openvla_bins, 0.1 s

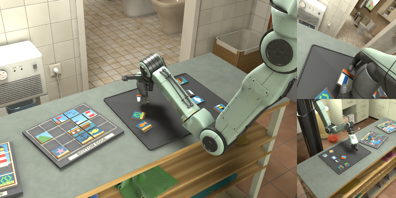R -27 -2 1485, -3 82 57, -11 -57 81, 25, tips 22 25 129, 22 86 130, 8 53 77, -13 50 69. Base. Camera 891, 4 -82 -57

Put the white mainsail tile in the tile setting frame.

121 130 124 129 117 120 22 128 128 128 128 128 128 128 128 128 128 128 128 128 128 128
